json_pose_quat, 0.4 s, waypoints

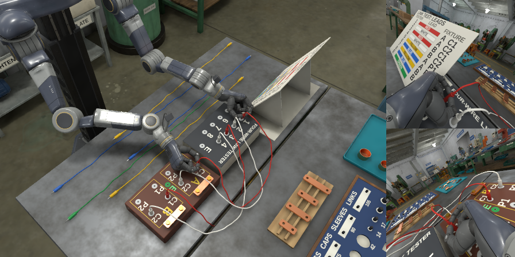R 757 -31 84, 74 53 -42, 60 -80 4, 0, tips 18 36 106, 19 57 108, 6 45 63, -10 43 55, -22 42 50. L 755 240 103, 77 -34 -55, -40 -91 0, 1, tips 17 -35 106, 19 -57 107, 6 -46 63, -10 -43 55, -22 -42 50. Base. Camera 1149 -499 1058, -42 46 -78, 74 67 -1
{"right": {"position": [0.757, -0.031, 0.084], "rotation": [0.154, -0.796, -0.276, -0.516], "gripper": 0.000, "thumb": [0.018, 0.036, 0.106], "index": [0.019, 0.057, 0.108], "middle": [0.006, 0.045, 0.063], "ring": [-0.010, 0.043, 0.055], "little": [-0.022, 0.042, 0.050]}, "left": {"position": [0.755, 0.240, 0.103], "rotation": [0.099, 0.861, -0.182, 0.466], "gripper": 0.001, "thumb": [0.017, -0.035, 0.106], "index": [0.019, -0.057, 0.107], "middle": [0.006, -0.046, 0.063], "ring": [-0.010, -0.043, 0.055], "little": [-0.022, -0.042, 0.050]}, "base": [0.000, 0.000, 0.000]}

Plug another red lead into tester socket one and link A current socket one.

{"right": {"position": [0.757, -0.031, 0.083], "thumb": [0.019, 0.045, 0.102], "index": [0.020, 0.048, 0.103], "little": [-0.021, 0.041, 0.050]}, "left": {"position": [0.754, 0.241, 0.098], "gripper": 0.000, "thumb": [0.018, -0.042, 0.104], "index": [0.021, -0.049, 0.101], "middle": [0.006, -0.045, 0.063]}}
